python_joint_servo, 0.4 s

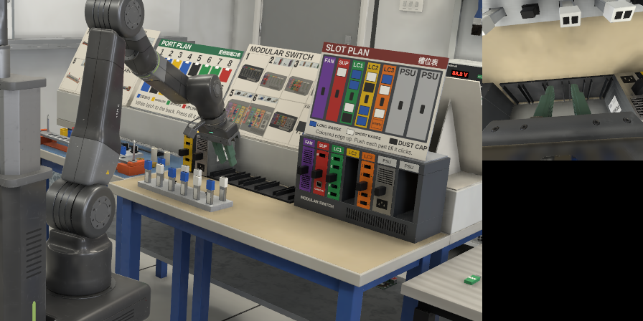R joints -3 21 95 -11 39 22, 577 -66 93, 43 -10 -90, 21 98 -1, 28. Torso joints 286. Base. Camera -1108 -1046 574, 85 47 -24, 50 -86 7
arm.servo_j([-0.050, 0.374, 1.652, -0.197, 0.680, 0.391])
arm.gripper.move(0.028)
torso.move(0.286)
base.move(0.000, 0.000, 0.000)

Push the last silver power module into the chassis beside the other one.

arm.servo_j([-0.257, 0.431, 1.587, -0.309, 0.731, 0.660])
